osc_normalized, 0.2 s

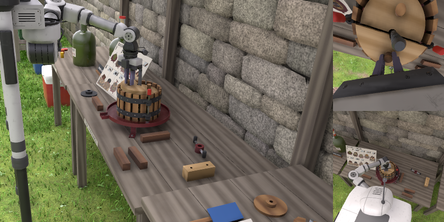R 640 141 223, 0 1 -100, 49 -87 -1, 21. Base. Camera 61 -1405 794, 42 82 -40, 90 -42 7

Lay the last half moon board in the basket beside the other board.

[0.004, -0.001, -0.091, 0.000, 0.000, 0.000, 1.00, 0.000, 0.000, 0.000]
